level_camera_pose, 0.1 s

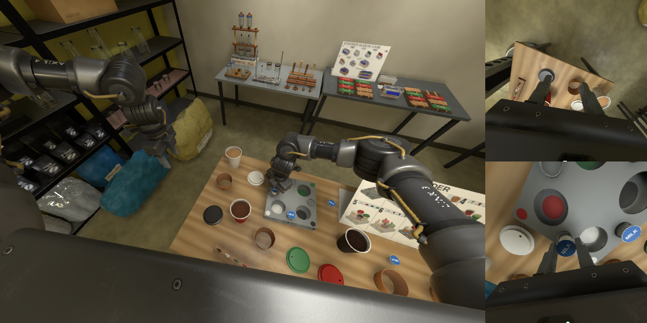R 153 687 356, 0 100 0, 58 -1 -81, 34. L -265 467 371, 0 100 0, 18 0 98, 55. Base. Camera 778, 0 80 61, 100 0 0
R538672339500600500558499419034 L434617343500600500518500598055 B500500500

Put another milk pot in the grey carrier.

R537673339500600500554500416028
